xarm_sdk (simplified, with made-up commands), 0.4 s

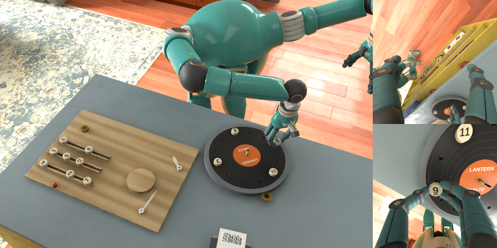R 494 31 71, 0 0 -100, 5 -100 0, 18, tips 0 -18 145, 12 17 147, -12 16 146. L 370 382 186, 0 1 -100, 100 -2 0, 126, tips 0 75 145, 12 -74 147, -12 -74 146. Base. Camera 1119 -456 986, -64 16 -75, 24 97 0
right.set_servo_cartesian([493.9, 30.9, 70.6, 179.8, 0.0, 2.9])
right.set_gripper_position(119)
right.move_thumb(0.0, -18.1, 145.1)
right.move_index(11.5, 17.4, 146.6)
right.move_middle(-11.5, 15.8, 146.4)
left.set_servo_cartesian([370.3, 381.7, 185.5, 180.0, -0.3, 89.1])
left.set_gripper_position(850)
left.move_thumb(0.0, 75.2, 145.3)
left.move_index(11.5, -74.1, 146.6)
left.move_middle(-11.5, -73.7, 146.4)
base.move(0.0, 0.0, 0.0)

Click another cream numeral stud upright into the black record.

right.set_servo_cartesian([494.2, 30.5, 59.4, 180.2, -0.1, 2.9])
right.set_gripper_position(19)
right.move_thumb(0.0, -8.3, 141.8)
right.move_index(11.5, 8.6, 143.5)
right.move_middle(-11.5, 9.1, 144.4)
left.move_index(11.5, -73.3, 146.2)
left.move_middle(-11.5, -73.7, 146.3)
base.move(-0.1, 0.0, 0.0)
